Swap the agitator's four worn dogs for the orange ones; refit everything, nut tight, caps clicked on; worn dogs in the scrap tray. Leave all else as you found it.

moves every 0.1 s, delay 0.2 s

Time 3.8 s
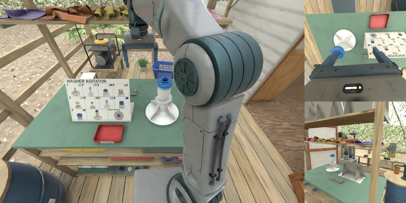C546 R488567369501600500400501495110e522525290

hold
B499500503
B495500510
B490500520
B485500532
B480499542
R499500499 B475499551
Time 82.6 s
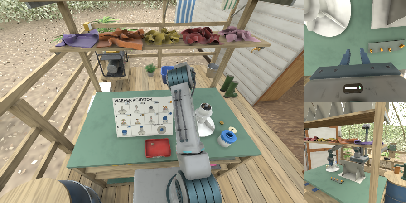C546 R558667424500600499400500494031e527573349

R455527521
R450522515
R446517510
R445514506500500501500
R448512504
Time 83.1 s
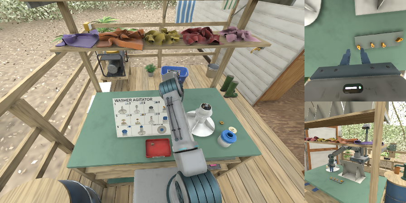C546 R533683437500600500400500495031e517594356

R458510503
R469507502
R483504501
hold
R500500500500500500500
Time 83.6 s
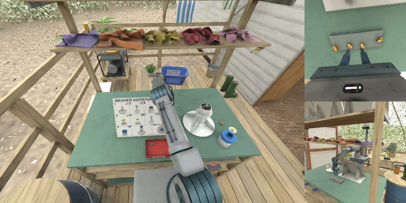C546 R512688439500600500400500495031e511601356

hold
R498501500500498500500
R488505497500487500500
R475510493500475500500
R463514490501464500500
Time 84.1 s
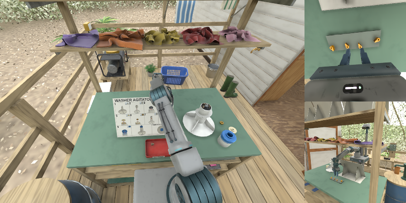C546 R509689439500600500400500492031e510602356

R459516489501458500500e479505494
R465514490500463500500
R474511493500473500500
R487505496500485500500
R495501498
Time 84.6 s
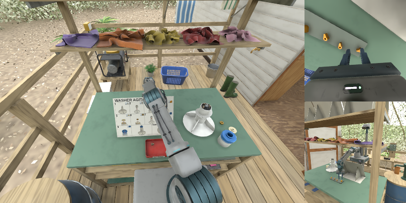C546 R492696435500600500424500435031e502604354

hold
hold
R500506501
R500511501
R500513500
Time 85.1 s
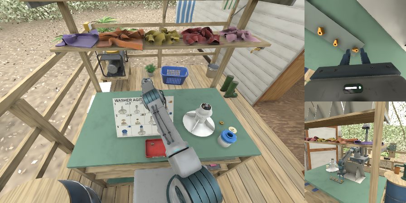C546 R489697434500600500430500428031e501605353

R500510500
R500506500
hold
hold
R501499500501500500469
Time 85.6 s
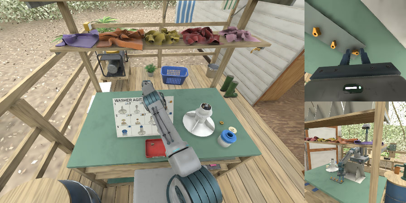C546 R489702434500600500430500429031e501609354

hold
R500500500
hold
hold
hold
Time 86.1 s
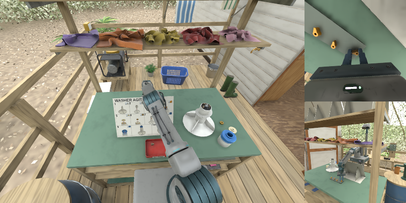C546 R489702434500600501430500429021e501608354

R501488500
R504477500
R515474500500503500500
R529481501499506500500
R543484503499509500500
R552485503499511500500
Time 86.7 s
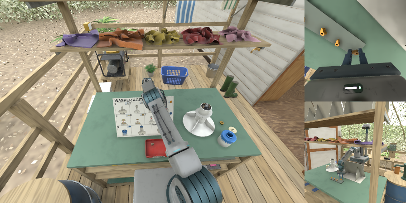C546 R492695434500600501429500430021e502602353

R555485503500512500500
R556486503500512500500e522487502
R556485503500511499500
R555485502500511499500
R554483499500512500500
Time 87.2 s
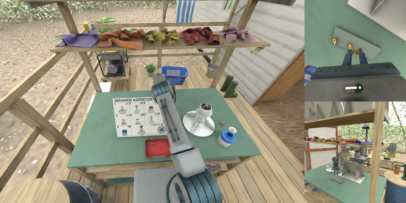C546 R520686436500600500416500446021e515592355

R552482495500512500500
R549478488500511500500
R545474483500511500500
R544472478500512500500
R543472475499512500500
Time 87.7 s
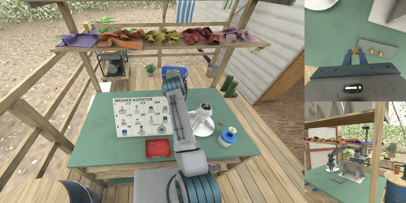C546 R545678433500600500407500463021e525585354

R540471472499511500500e509470486
R537470470500511500500
R533469467500511499500
R532468464499512499500
R530470462499512500500
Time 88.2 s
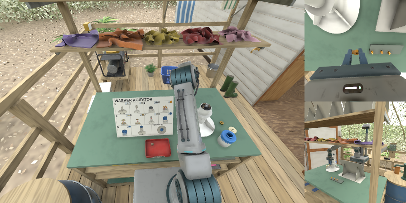C546 R567663420500600501401500483021e531568347

R530473460499511500500
R530478458499511500500
R529483456500512500500e505477478
R529488454500512500500e505480479
R527492456499510500500
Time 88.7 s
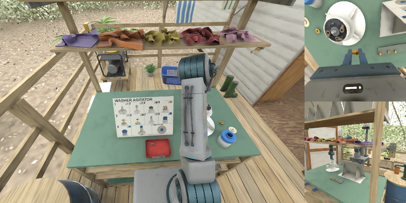C546 R583648400500600500400500504021e535552335

R521497465499508500500
R514504477499505500500
R507512489500503500500
R503515496
R500511499
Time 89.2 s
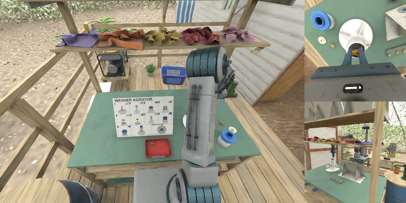C546 R595645380500600500402500521021e538544327

hold
hold
hold
hold
R500501500
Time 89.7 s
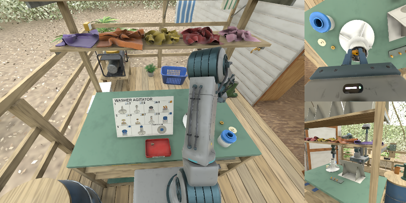C546 R595649379500600500402500522021e539545328

R500502500
R501503500
R501504500
R500505500
R500505500
R500504500
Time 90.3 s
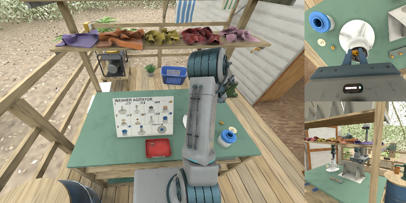C546 R596650379500600500402500522021e539546329

R500504500
R500505500
R500505500
R500504500
R500503500
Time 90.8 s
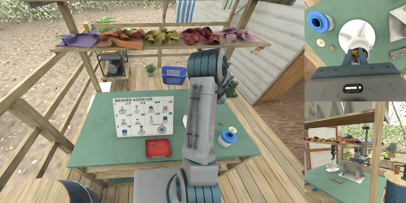C546 R595653379500600500402500522021e540547330

R500502500
hold
hold
R500500500
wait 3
R500500500500500500510
R500501500500500500506
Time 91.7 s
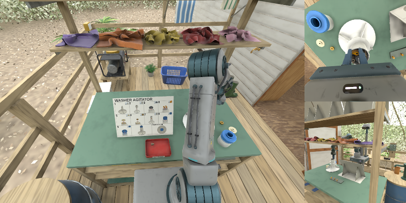C546 R596654379500600500402500522021e540547330

hold
R500501500
R500497500
R500488500
R500480501
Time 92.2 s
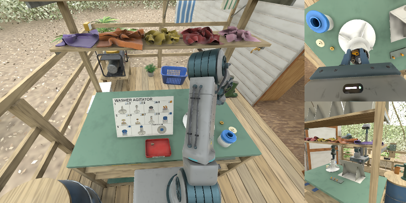C546 R596654379500600500402500522027e540547330

R499478504
R498483511500501500503
R496491522
R494497529499502500500
R495500527
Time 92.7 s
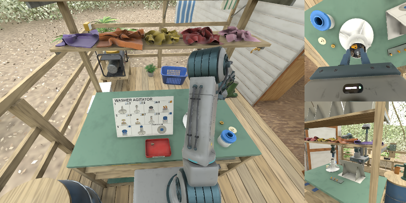C546 R595645382500600500403500523030e539545328

R496502519500501500500
hold
R500500502
hold
hold
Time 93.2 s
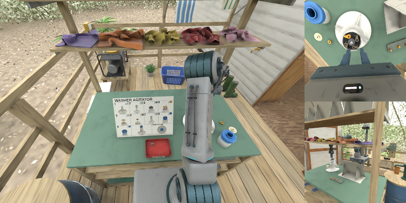C546 R593645392500600499403500525030e539550333

R500511500
R500520500500499500500
R500522500
R500516500
R500508499
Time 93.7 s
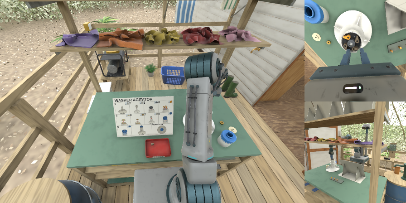C546 R593651392500600500403500524030e539551334

hold
R500500500
R500500500501500500470
hold
hold
hold
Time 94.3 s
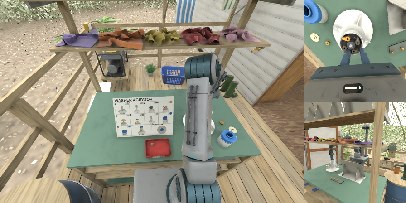C546 R593654392500600500403500524024e540553336

hold
hold
R500490500e495498499
R500480500e495494495
R500474500
R498476499499499500500
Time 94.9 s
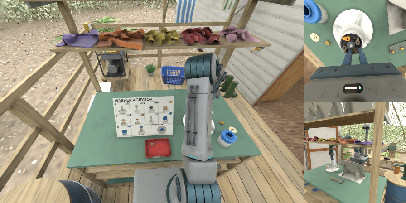C546 R593653392500600500403500524021e539552335

R493482496499498500500
R484487490498495499500
R472493480497491499500
R461499474497488499500
R456507471496486499500
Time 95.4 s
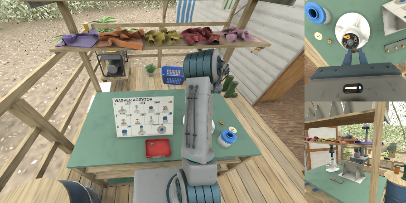C546 R590642390500600499402501520021e536547330

R455513470495486500500
R456518470495486500500e480490484
R457521471495485500500
R457523471495485500500
R458524472495486500500
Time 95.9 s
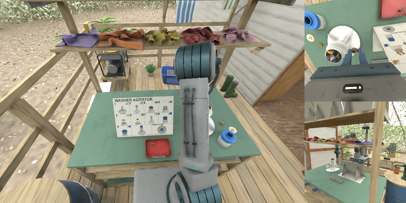C546 R568646375502600493400502496021e526538319

R459525472495486501500
R460526473495486501500
R460528473495486502500
R460529473495486502500
R461529473495486502500
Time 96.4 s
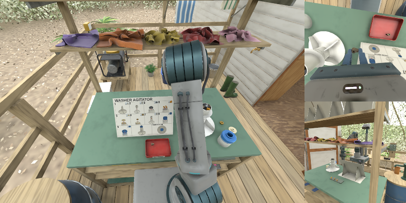C546 R546659361505599485405500470021e518537315

R461529473495486502500e479510506
R461529473495486502500
R461530473495486502500
R461530474496486502500
R462529474496486502500
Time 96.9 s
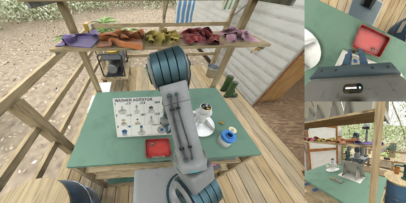C546 R525675347507597477416493446021e508541318

R465528476496487502500
R470528480496490502500
R480528487497493501500
R489527492498496501500
R495525496
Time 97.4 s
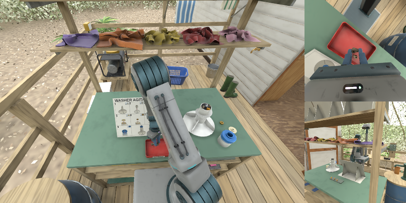C546 R506690334510595472431486429021e497551323

R499522499
R500514501
R500505500
hold
hold
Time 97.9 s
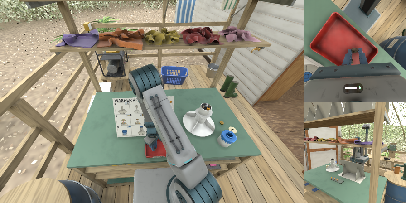C546 R503702332510595470433484427021e493560330

R500500500500500500510
hold
hold
hold
R500498500
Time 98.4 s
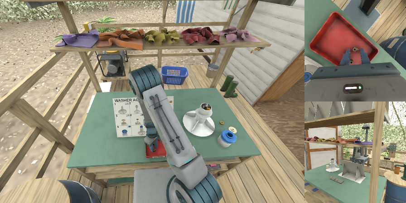C546 R503702332510595471433484427031e493561330

R501488501
R502477501501499500500e501481482
R507472503501498500500
R514473507501496501500
R528474514502493502500
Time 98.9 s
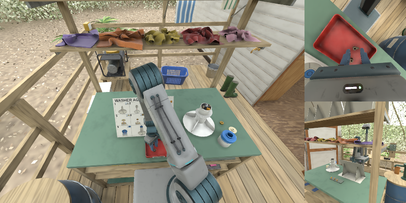C546 R503697332510595471434485427031e494556327

R540475520503490504500
R547475522504489504500
R548475523504488504500
R547475524505488504500
R547475524505488504500
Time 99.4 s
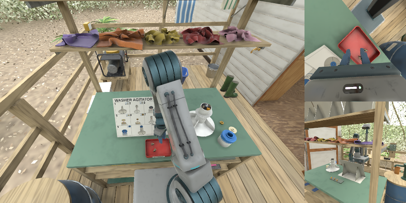C546 R519683340509597477445485418031e508545322

R547475524504489504500e532487491
R545475526504489504500
R540476531505488503500
R535478536505488503500
R528479543505488503500
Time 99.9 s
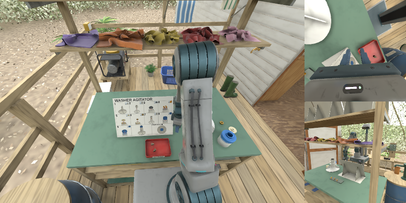C546 R546669354505599487467489406031e530536316

R523480549505488502500
R520481552505488502500
R518483553504488502500
R515488554504488502500
R511494555503488502500e509521526
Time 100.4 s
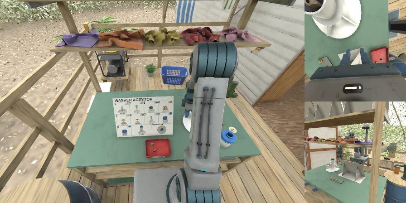C546 R559659375502600495487496401031e537538319

R506502555502488501500
R502509556501488500500
R498515554501489500500
R493518551501489500500
R483522545501488500500
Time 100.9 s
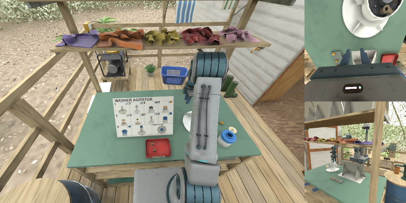C546 R564657404500600499509499400031e543551334

R474527539501488500500
R466531534501488500500
R462532531501488500500
R459532527501488500500
R457531522501488500500
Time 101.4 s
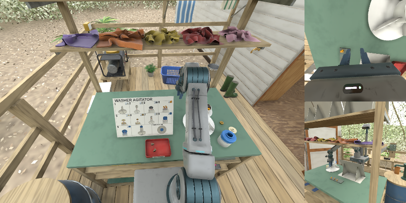C546 R554670427500600499530499405031e542572349

R453529516501488500500
R451527511501488500500
R451525507500489500500
R455524504500490500500
R470523502500493500500
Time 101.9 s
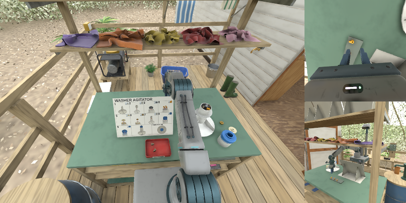C546 R531686438500600500551500414031e532592357

R486521501
R496513500
R499505500
hold
hold
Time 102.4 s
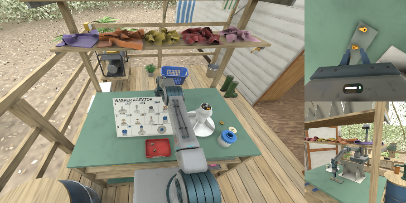C546 R518697439500600499559499419031e525603359

R501506500501498500500
R502512501501496500500
R502513500
R501511500
hold
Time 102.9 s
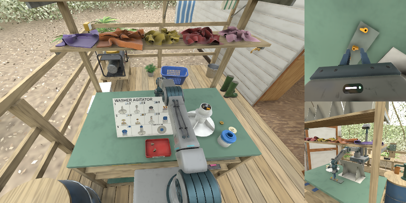C546 R518699439500600501561500421031e525604359

R499502500
hold
R500500500500500500469
hold
hold
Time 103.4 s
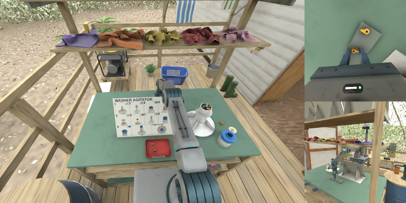C546 R518702439500600500562500421031e525606359

hold
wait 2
R501488500
R503477500500502500500e498482497
R513471499500510500500
R524474497499518500500
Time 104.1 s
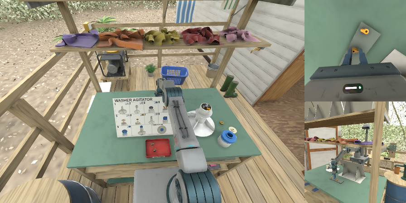C546 R518699439500600501562500421021e525605359

R538473496499527500500
R545472495499532500500
R547471492500535500500
R546472488500536500500
R545472483500536500500
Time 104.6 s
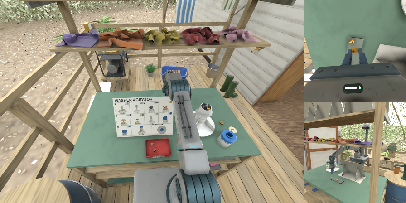C546 R537683437500600500517500401021e532589356

R543471479499535500500
R543471477499535500500
R542471475499535500500e507470485
R539471472500535500500
R535470470500535500500
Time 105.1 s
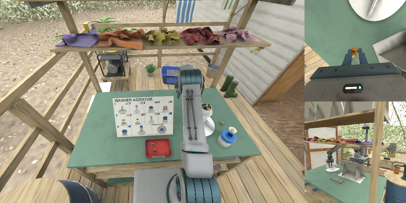C546 R558669427500600500459500409021e538574350

R533470467499536500500
R531470464499536501500
R530470463499535500500
R531472463499535500500
R533477464499535500500
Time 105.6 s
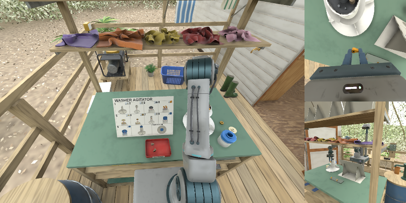C546 R576654410500600501412500453021e540558340

R534483467499533500500
R528492474500525500500e502492492
R519501482500517500500
R510509491499509500500
R504514497
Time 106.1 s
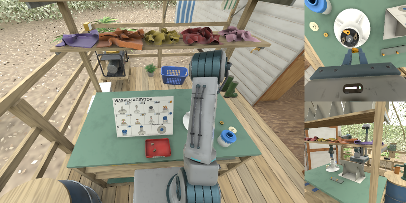C546 R591645393500600501400500506021e542548331

R501511500
R500504500
hold
hold
hold
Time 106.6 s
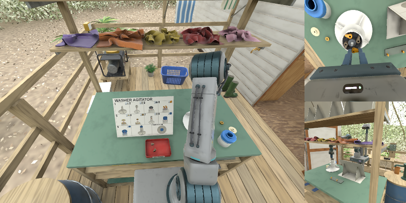C546 R593649392500600500401500511021e543549332

R500501500501501500500
R500502499
R500503499
R500504500
R500505500
R500505500
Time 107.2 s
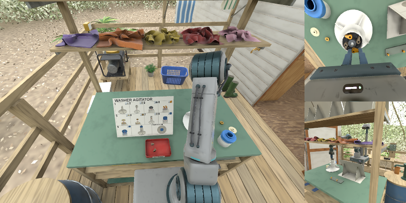C546 R593650392500600501401500512021e543549332

R500505500
R500505500
R500505500
R500504500
R500504500
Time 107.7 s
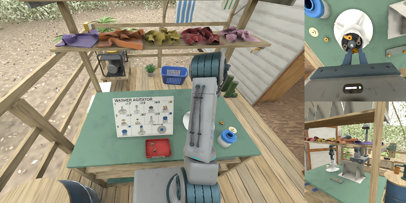C546 R593653392500600500401500512021e543550333

R500503500
hold
hold
R500501500500500500510
R500501500500500500506
hold
